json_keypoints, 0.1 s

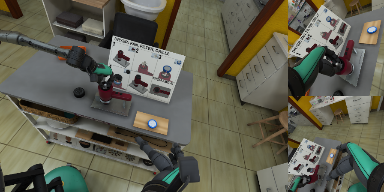R 482 -147 380, 25 83 -50, 78 -48 -39, 96, tips 15 -12 123, 21 106 124, 4 106 125, -13 107 122, -28 104 102. L 513 265 168, -1 0 -100, -100 -7 1, 11, tips 15 -33 124, 24 -59 124, 6 -59 123, -10 -43 57, -22 -41 52. Base. Camera 322 -208 760, 44 44 -79, 83 -53 16
{"right": {"points": [451.7, -245.7, 440.2, 436.8, -118.7, 402.5, 527.8, -174.5, 357.1], "thumb": [15.0, -12.0, 123.1], "index": [21.1, 105.6, 124.2], "middle": [4.0, 106.3, 125.3], "ring": [-12.5, 106.7, 121.6], "little": [-28.1, 104.4, 102.2]}, "left": {"points": [513.7, 264.9, 288.3, 497.3, 264.2, 168.4, 528.2, 266.2, 168.2], "thumb": [14.5, -33.4, 123.9], "index": [23.6, -59.4, 124.5], "middle": [6.1, -59.3, 123.3], "ring": [-10.1, -42.6, 57.4], "little": [-21.7, -41.1, 52.5]}, "base": [0.0, 0.0, 0.000]}

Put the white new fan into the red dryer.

{"right": {"points": [452.5, -245.4, 439.9, 437.5, -118.5, 402.2, 528.5, -174.2, 356.7]}, "left": {"points": [514.9, 265.4, 287.4, 492.3, 264.2, 167.6, 535.1, 267.0, 167.2], "thumb": [14.1, -27.9, 124.1], "index": [24.7, -62.3, 125.5], "middle": [7.1, -68.0, 126.8], "ring": [-10.2, -42.7, 57.1], "little": [-21.3, -41.1, 52.5]}}
